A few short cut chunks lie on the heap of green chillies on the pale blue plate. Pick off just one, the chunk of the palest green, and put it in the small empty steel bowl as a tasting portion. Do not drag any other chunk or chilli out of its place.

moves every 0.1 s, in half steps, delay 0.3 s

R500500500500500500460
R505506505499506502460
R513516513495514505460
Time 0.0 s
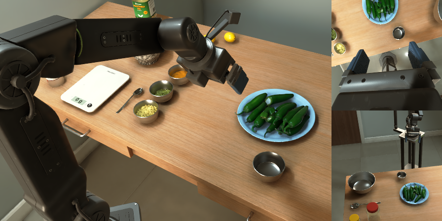C544 R514634408540586531573490433094

R522526523491522506460
R530534532489528507460
R533540535489534505465
R533540535490536500500
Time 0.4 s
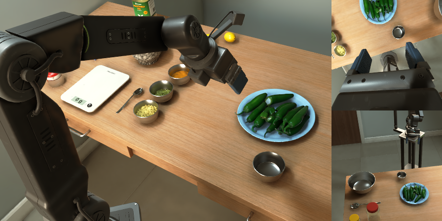C544 R516636410540588526569490428077

R533540535491536498500
R533540535491536496500
R533542535492536494500
R533542535495534489500
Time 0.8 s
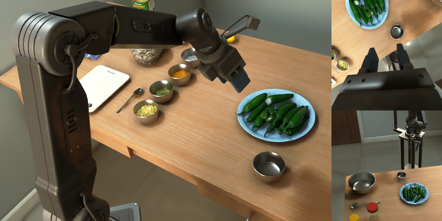C544 R523644417542590509549485414041

R533542535497534486500
R531542536496534484500
R531544536498532482500
R531544536501532479500
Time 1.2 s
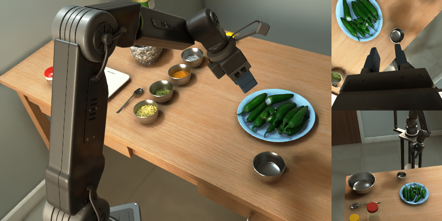C544 R531655426548587490520478405038

R529544536503530479500
R529546536505528478500
R529548534506528476500
R527550535506526474500
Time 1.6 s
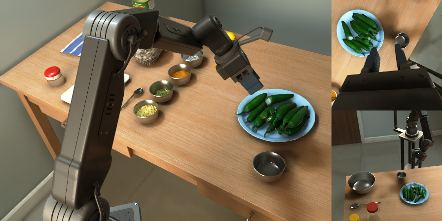C544 R538664434556579477494476403038

R527554535508524473500
R527558535509522471500
R525562533510520473500
R522568530510518475500
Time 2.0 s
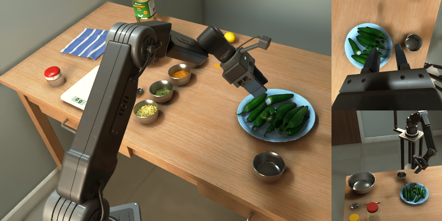C544 R543673440564571469474483405038

R517564520509514479500
R509554512504510485500
R504534507502504491500
R501516504
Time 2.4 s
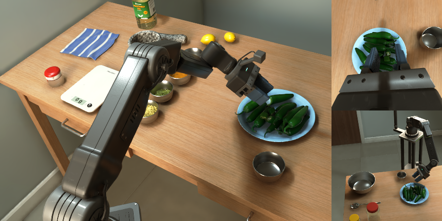C544 R549689447572559463456497410038

hold
hold
R500502500500500500497
R500520500
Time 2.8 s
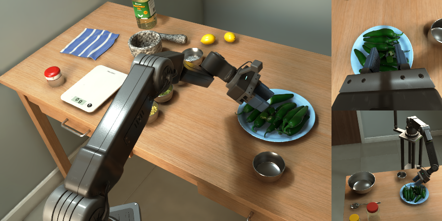C544 R549693448574556462455500411038

R500538502
R500544500
R500538500
R500528500
R500520500
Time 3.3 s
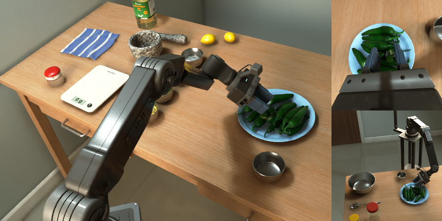C544 R549697448574556462455500411035

hold
hold
R500500500502500501497
hold
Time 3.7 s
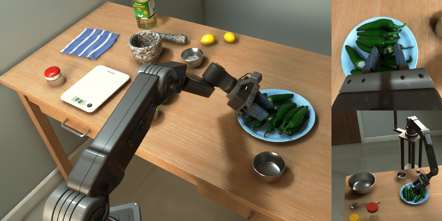C544 R549704448574556462455500411035

R500500500500500500500
hold
hold
R500500500500500500497
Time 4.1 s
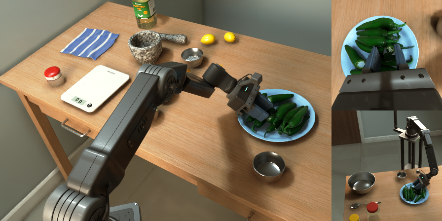C544 R550704448573557463455500411035

hold
R500500500500500500497
hold
R500500500500500500497
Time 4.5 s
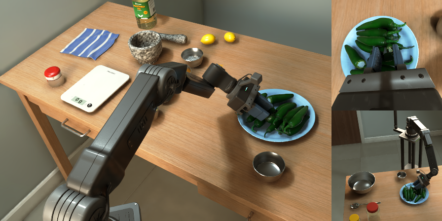C544 R549704448573557463455500411029

hold
R500500500500500500497
hold
R500500500500500500497
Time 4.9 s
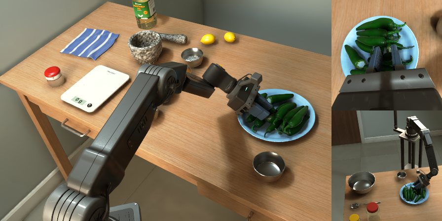C544 R549704448573557463455500411023

hold
hold
hold
hold
